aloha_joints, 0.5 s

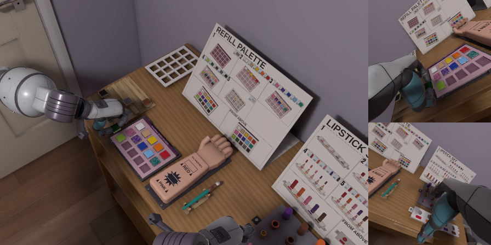R joints 90 63 -27 132 -115 101 -130, 626 -298 181, 0 0 -100, 100 0 0, 119, tips 21 -14 152, 30 130 154, 6 130 155. L joints 85 66 -47 140 42 -91 65, 617 256 41, 8 5 -100, -99 -8 -9, 11, tips 24 -36 133, 27 -78 135, 9 -55 81. Torso joints 268. Camera 402 -493 1083, 33 49 -81, 83 -55 0
[1.486, 1.148, -0.827, 2.443, 0.733, -1.588, 1.143, 0.09, 0.024, -0.036, 0.133, 0.027, -0.078, 0.135, 0.009, -0.055, 0.081, 1.574, 1.101, -0.471, 2.302, -2.007, 1.763, -2.276, 1.00, 0.021, -0.014, 0.152, 0.030, 0.130, 0.154, 0.006, 0.130, 0.155, 0.268]

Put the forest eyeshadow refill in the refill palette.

[1.529, 0.964, -0.937, 2.453, 0.565, -1.740, 1.197, 0.00, 0.025, -0.039, 0.132, 0.027, -0.076, 0.134, 0.009, -0.055, 0.081, 1.572, 1.101, -0.469, 2.303, -2.006, 1.761, -2.276, 1.00, 0.021, -0.014, 0.152, 0.030, 0.130, 0.154, 0.006, 0.130, 0.155, 0.269]
